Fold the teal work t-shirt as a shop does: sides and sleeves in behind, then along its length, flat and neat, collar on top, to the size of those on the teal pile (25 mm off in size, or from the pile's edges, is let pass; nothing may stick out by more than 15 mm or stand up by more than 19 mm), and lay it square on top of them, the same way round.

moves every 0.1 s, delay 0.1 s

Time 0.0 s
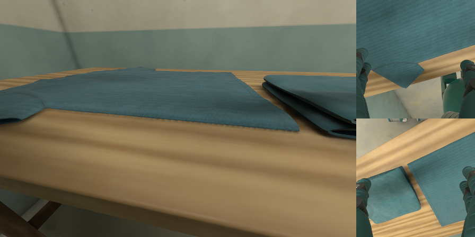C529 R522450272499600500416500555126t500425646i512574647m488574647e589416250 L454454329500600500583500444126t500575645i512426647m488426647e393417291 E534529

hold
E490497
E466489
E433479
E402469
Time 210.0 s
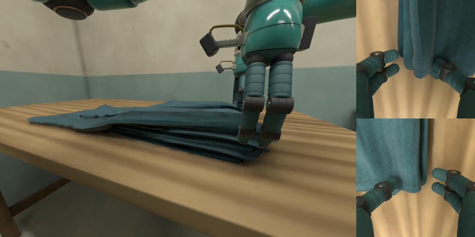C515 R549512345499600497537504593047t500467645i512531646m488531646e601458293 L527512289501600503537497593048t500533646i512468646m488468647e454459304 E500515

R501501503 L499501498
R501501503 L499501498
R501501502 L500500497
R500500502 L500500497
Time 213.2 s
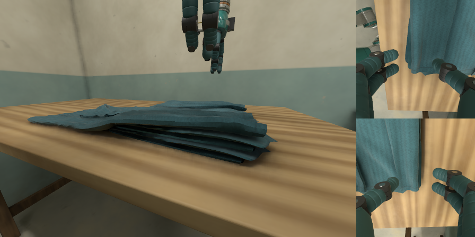C515 R530483354500600500533500594048t500467645i512532646m488532646e579444300 L510483296500600501534499594048t500533646i512468646m488468647e437439301 E500515

R515513499 L511514490500499500500
R516515499 L511515490
R516517499 L511516490
R515518499 L511518490499500500500
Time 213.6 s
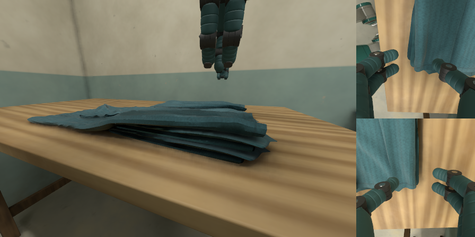C515 R536489353500600500533500594048t500467645i512532646m488532646e585447299 L514489292500600501533499594048t500533646i512468646m488468647e442441302 E500515

R513519499 L510519491
R512519499 L509519492
R511519499 L508519494
R509520499 L506520495
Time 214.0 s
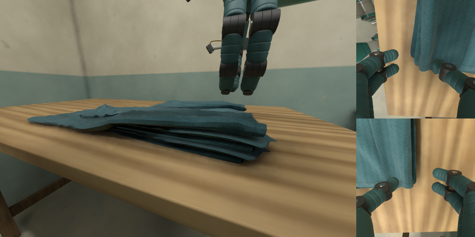C515 R542497353500600500533500594048t500467645i512532646m488532646e591451297 L519497288500600500533500594048t500533646i512468646m488468647e447445303 E500515

R506519500 L505519496
R505518500 L503518496
R504517500 L502517497
R502516500 L502515499
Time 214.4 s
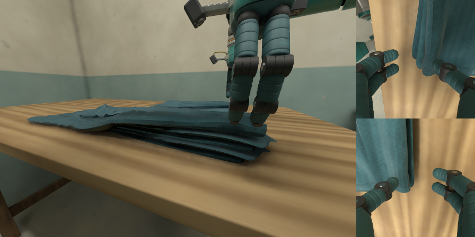C515 R546505353500600500533500594048t500467645i512532646m488532646e594455297 L521505286500600500533501595048t500533646i512468646m488468647e449449304 E500515

R501514500 L501514499
R500511500 L500512499
R500506499 L500506500
R500502499 L500502500
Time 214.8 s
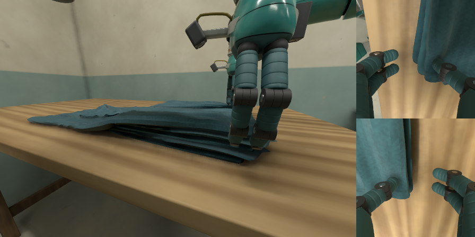C515 R546511353500600500533500594048t500467645i512532646m488532646e595458296 L522511285500600500533500595048t500533646i512468646m488468647e450453304 E500515

hold
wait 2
R500501500
L500501500
R500502500
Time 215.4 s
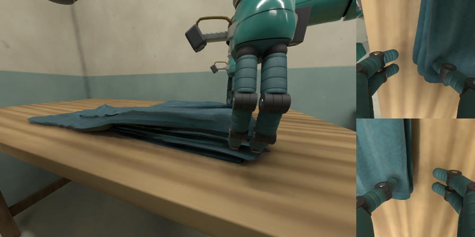C515 R546512353500600500533500594048t500467645i512532646m488532646e595458296 L522512285500600500533500595048t500533646i512468646m488468647e450453304 E500515

R500502500 L500501500
R500502500 L500501500
R500502500
R500502500 L500501500
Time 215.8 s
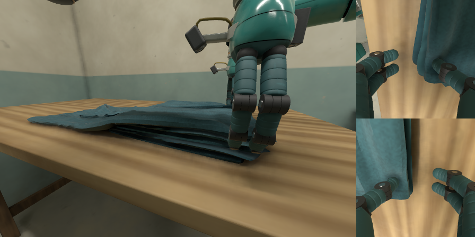C515 R546513353500600500533500594048t500467645i512532646m488532646e596459296 L522512285500600500533500595048t500533646i512468646m488468647e450453304 E500515

R500502500 Lt500501499
L500501500
R500502500 L500502500
R500502500
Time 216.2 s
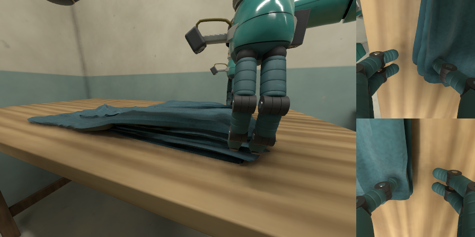C515 R546513353500600500533500594048t500467645i512532646m488532646e596459296 L522512285500600500533500595048t500533645i512468646m488468647e450454304 E500515

R500502500
R500502500 L500501500t500500501
hold
R500501500 L500501500
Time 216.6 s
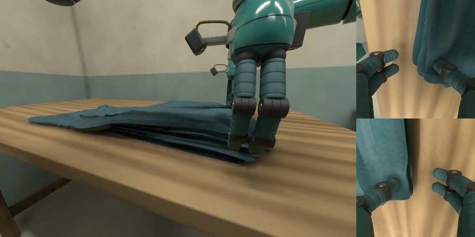C515 R546514353500600500533500594048t500467645i512532646m488532646e596459296 L522513285500600500533500595048t500534645i512468646m488468647e450454304 E500515

Lt500499501
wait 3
R500500501 L500501499
R501501502 Lt500500499
R501501502 L499501498
